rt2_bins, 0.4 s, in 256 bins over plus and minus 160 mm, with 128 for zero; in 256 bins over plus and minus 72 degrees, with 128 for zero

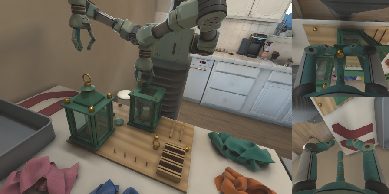R 370 -372 360, 0 0 -100, 55 -83 0, 34, tips 0 -25 146, 22 13 146, -22 13 146. L 307 -55 207, 0 0 -100, -53 85 0, 15, tips 0 15 133, 12 -10 132, -13 -7 132. Base. Camera 963 186 530, -83 -27 -50, -36 93 9

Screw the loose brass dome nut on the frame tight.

0 128 128 128 128 128 128 193 128 128 128 128 128 128 128 128 128 128 128 128 128 128 102 254 128 128 128 129 129 128 128 128 128 128 128 128
